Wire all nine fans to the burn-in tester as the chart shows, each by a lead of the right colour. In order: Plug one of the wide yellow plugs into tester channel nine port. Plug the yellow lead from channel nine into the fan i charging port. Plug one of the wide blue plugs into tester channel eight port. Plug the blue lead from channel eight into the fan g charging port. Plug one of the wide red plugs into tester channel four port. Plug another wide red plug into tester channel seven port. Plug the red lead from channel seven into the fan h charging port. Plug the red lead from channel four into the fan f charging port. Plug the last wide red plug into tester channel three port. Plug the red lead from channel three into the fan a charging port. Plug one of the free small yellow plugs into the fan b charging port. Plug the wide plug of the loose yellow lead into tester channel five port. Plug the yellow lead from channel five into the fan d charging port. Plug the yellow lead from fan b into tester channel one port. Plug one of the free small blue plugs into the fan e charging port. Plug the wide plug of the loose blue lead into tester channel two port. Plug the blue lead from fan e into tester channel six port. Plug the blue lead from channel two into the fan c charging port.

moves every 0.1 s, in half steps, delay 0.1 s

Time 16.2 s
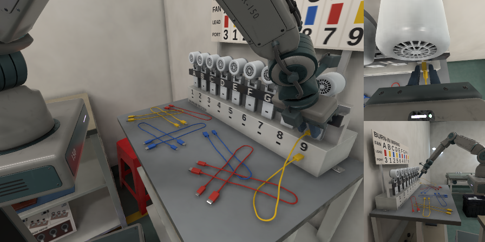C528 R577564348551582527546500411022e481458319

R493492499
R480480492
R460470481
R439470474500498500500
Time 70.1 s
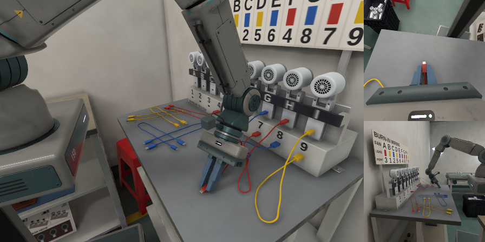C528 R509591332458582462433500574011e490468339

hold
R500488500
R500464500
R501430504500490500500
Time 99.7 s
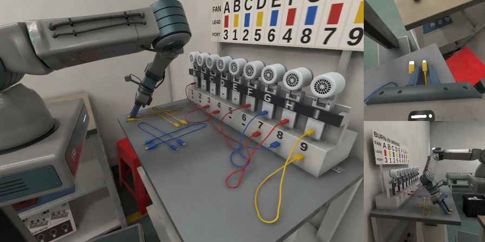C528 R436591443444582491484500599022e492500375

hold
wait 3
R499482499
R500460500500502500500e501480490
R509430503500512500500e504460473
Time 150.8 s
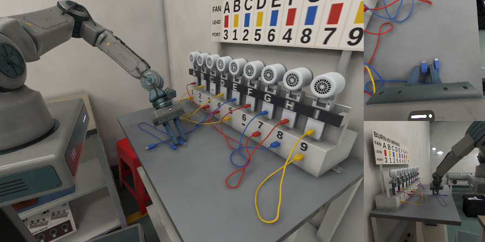C528 R494591385538582457424500435026e406490434

R500506500500500500474
hold
hold
hold
hold
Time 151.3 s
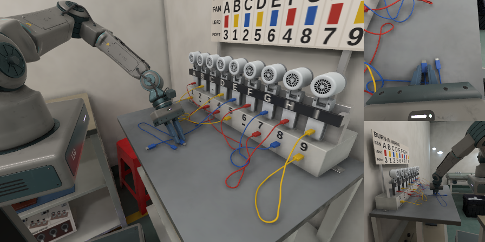C528 R495591386539581457424501435015e405490434

hold
R497484497
R497462500500498503500
R502428513501488501500
R503414531500474500500
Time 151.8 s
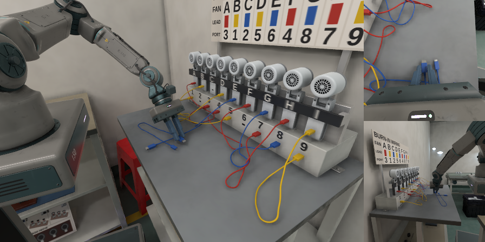C528 R494586386538582457425500434015e405487433

R505424558499454499500
R507446582499436499500
R511464597500426500500
R517470600501424499500
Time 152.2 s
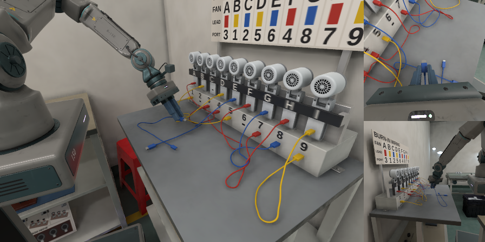C528 R495572399551582472452500412015e399469427

R523474603501424499500
R528472606501428499500
R537472608501430499500
R540476608503434500500
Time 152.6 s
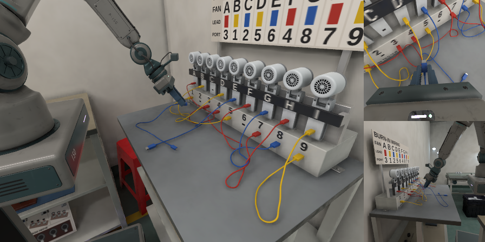C528 R500567419559581500501499400015e413449414

R540486600503438500500
R537500589503446500500
R528532566503462500500
R522564544503476500500
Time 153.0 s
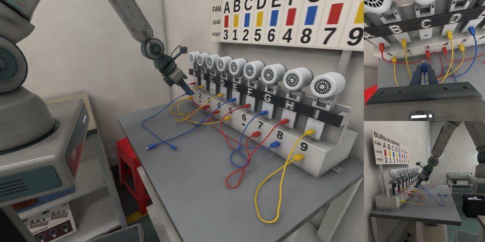C528 R507565439554580524540500409015e431443403

R523582531
R527578529
R513556538
R498530542
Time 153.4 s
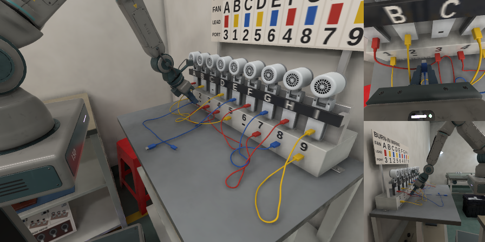C528 R512580446552580528547501412015e445453406

R491510535
R492504523
hold
hold
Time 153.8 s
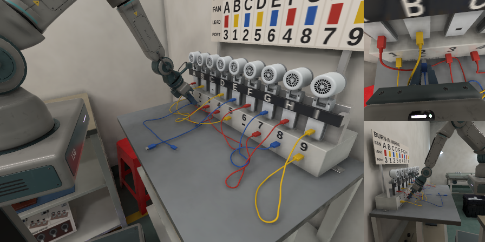C528 R510582452552580528547501412015e442458411

hold
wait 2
R504498501
R511498503
R517502505
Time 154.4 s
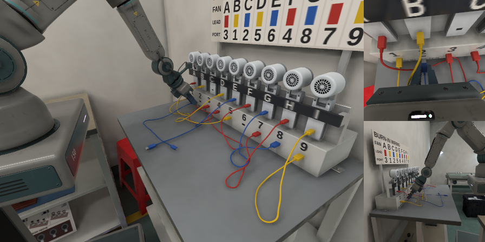C528 R511582452552580528547501412015e442458411

R520504508
R524502512
R527500512
R526500511
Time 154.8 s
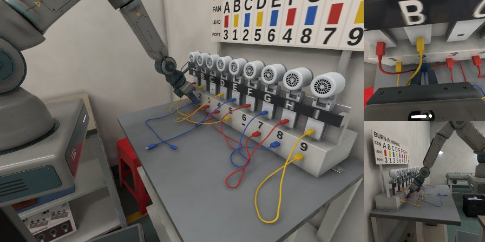C528 R513582454552581528547501412015e444460412

hold
hold
R513500504
hold
R506500500
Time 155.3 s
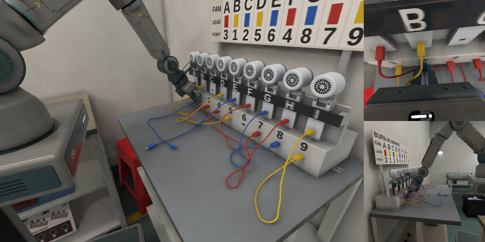C528 R515582455551581528547501412015e444461412

R499500496
R497500497
hold
R499500496
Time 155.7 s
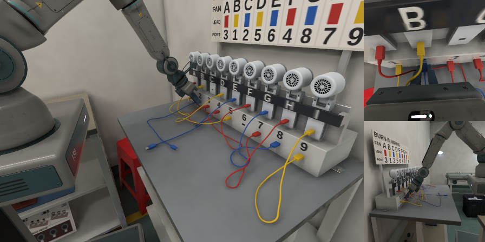C528 R515582455552580529547501412015e444460411

hold
hold
R499500496497500500511
hold
hold
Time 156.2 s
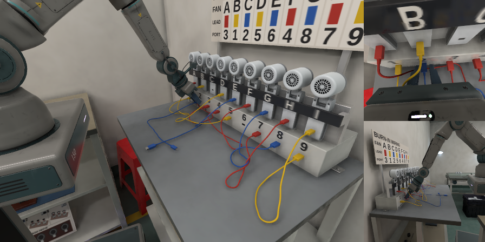C528 R515582454552580528547500412026e444461412

hold
R493492496
R480478489
R463454481
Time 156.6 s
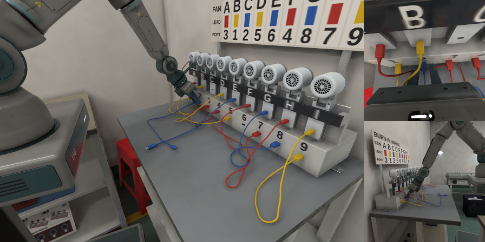C528 R514581454552581528547500412026e443460412

R446432472
R444416468500506500500
R457408467500514500500
R471422464499528501500
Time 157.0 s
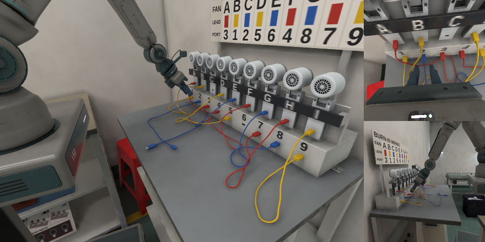C528 R504567448553580527545500411026e434448407

R480450452499546501500
R481478442499564501500
R482498435497578500500
R478508431499584499500
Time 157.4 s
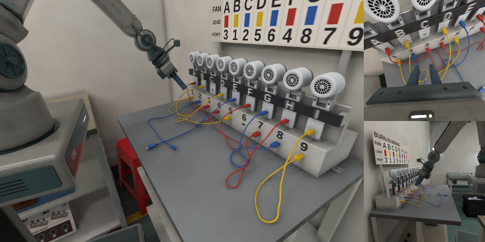C528 R500558438558581508513500401026e410446412

R475514428499588499500
R474514427499588499500
R474516427499588499500
R469518428499586499500
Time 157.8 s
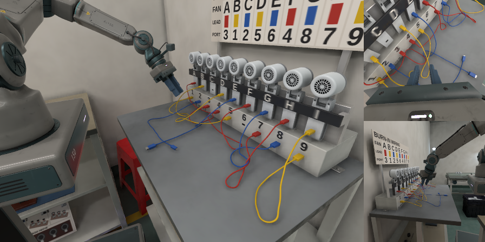C528 R494561424552581475456500410026e386472427

R467518428499586499500
R465518430497586500500
R465518433499586501500e538552518
R464516434499586501500e550542515
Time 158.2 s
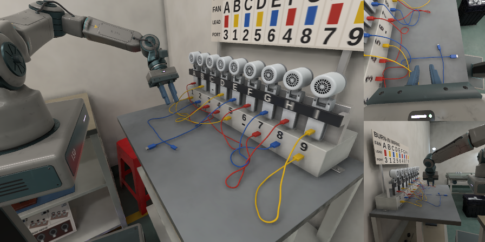C528 R488565410529581449413500451026e386488432

R462516435500586500500e558532512
R462516438500586500500e564522509
R462518441500586500500e569518506
R464518442500586500500e576514502
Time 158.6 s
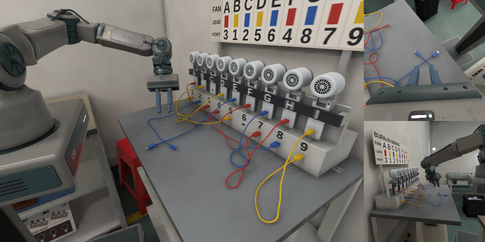C528 R480568397496582442400501508026e397495435

R462516444500584500500e574512499
R464518448501584501500
R467522451501580501500
R473530457500572500500
